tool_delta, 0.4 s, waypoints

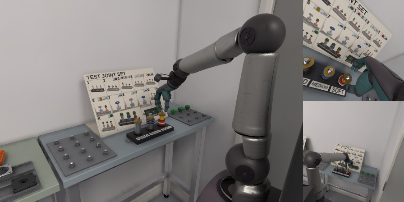R 61 327 878, 0 100 0, -49 0 87, 45, tips 15 17 124, 24 77 125, 7 77 125, -10 40 66, -22 40 59. Base. Camera 428, 1 32 95, 100 -3 0

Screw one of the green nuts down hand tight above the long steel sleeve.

R500500485500500500501t500500500i500501500m500500500r500500500l500500500
